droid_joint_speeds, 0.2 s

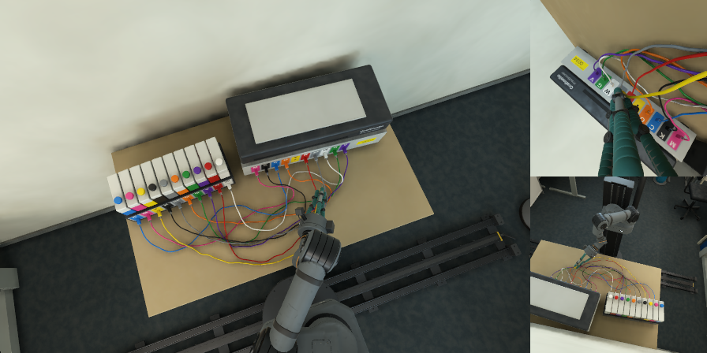R joints -74 118 71 123 21 -93 116, 504 -189 97, 72 -54 -44, -35 26 -90, 15. Torso joints 821. Base. Camera 315 97 1303, 26 -8 -96, -32 -95 -1

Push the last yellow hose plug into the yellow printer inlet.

[0.27, -0.19, 0.00, -0.20, -0.82, 0.26, -0.25, 1.00, 0.003, 0.000, 0.000, 0.00]
